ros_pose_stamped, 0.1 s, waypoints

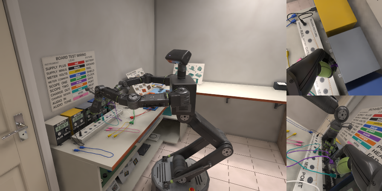R 614 -48 128, 31 37 -87, 53 69 49, 1, tips 14 35 124, 16 57 126, 7 45 64, -10 43 57, -22 41 52. L 698 55 87, 18 -64 -74, -27 -76 59, 0, tips 12 -45 121, 15 -65 127, 6 -45 63, -10 -43 56, -22 -42 51. Base. Camera 203 1344 665, 8 -94 -32, -100 -7 -2
right_pose: {position: {x: 0.6141, y: -0.0483, z: 0.1282}, orientation: {x: 0.313, y: 0.916, z: 0.233, w: 0.092}}
right_gripper: {position: 0.0012}
right_thumb: {thumb_x: 0.0142, thumb_y: 0.0348, thumb_z: 0.1245}
right_index: {index_x: 0.0159, index_y: 0.0573, index_z: 0.1257}
right_middle: {middle_x: 0.0066, middle_y: 0.0447, middle_z: 0.0639}
right_ring: {ring_x: -0.0098, ring_y: 0.0425, ring_z: 0.0571}
right_little: {little_x: -0.0218, little_y: 0.0411, little_z: 0.0518}
left_pose: {position: {x: 0.6977, y: 0.0550, z: 0.0867}, orientation: {x: 0.928, y: -0.099, z: 0.132, w: 0.333}}
left_gripper: {position: 0.0000}
left_thumb: {thumb_x: 0.0120, thumb_y: -0.0452, thumb_z: 0.1213}
left_index: {index_x: 0.0147, index_y: -0.0649, index_z: 0.1272}
left_middle: {middle_x: 0.0061, middle_y: -0.0451, middle_z: 0.0627}
left_ring: {ring_x: -0.0101, ring_y: -0.0429, ring_z: 0.0563}
left_little: {little_x: -0.0223, little_y: -0.0422, little_z: 0.0512}
base: {forward: 0.0000, left: 0.0000, turn_left: 0.000}

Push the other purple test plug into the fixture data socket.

right_pose: {position: {x: 0.6142, y: -0.0496, z: 0.1281}, orientation: {x: 0.313, y: 0.916, z: 0.233, w: 0.092}}
right_gripper: {position: 0.0005}
right_thumb: {thumb_x: 0.0150, thumb_y: 0.0422, thumb_z: 0.1222}
right_index: {index_x: 0.0171, index_y: 0.0489, index_z: 0.1228}
right_middle: {middle_x: 0.0066, middle_y: 0.0446, middle_z: 0.0635}
right_ring: {ring_x: -0.0101, ring_y: 0.0425, ring_z: 0.0562}
right_little: {little_x: -0.0216, little_y: 0.0415, little_z: 0.0512}
left_pose: {position: {x: 0.6949, y: 0.0539, z: 0.0868}, orientation: {x: 0.925, y: -0.106, z: 0.137, w: 0.337}}
left_thumb: {thumb_x: 0.0114, thumb_y: -0.0415, thumb_z: 0.1216}
left_index: {index_x: 0.0145, index_y: -0.0681, index_z: 0.1274}
left_middle: {middle_x: 0.0060, middle_y: -0.0451, middle_z: 0.0627}
left_ring: {ring_x: -0.0104, ring_y: -0.0429, ring_z: 0.0562}
left_little: {little_x: -0.0220, little_y: -0.0423, little_z: 0.0514}
base: {forward: 0.0001, left: -0.0001, turn_left: -0.001}
